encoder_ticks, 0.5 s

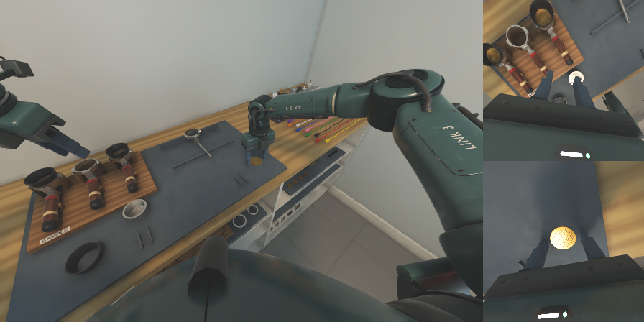R joints 98 21 -117 72 -74 70 26, 551 -132 27, -1 1 -100, 34 -94 -1, 62. L joints 105 74 -83 116 -84 92 25, 428 318 226, 29 -9 -95, -30 -95 0, 39. Torso joints 385. Base. Camera 110 -12 456, 71 -10 -70, -14 -99 0
3165,2293,717,2873,1205,2841,2346,62,3244,2890,1105,3366,1090,3092,2334,39,385,0,0,2048

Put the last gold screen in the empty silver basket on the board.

3162,2291,717,2870,1204,2839,2345,62,3244,2890,1105,3366,1090,3092,2334,39,385,0,0,2048
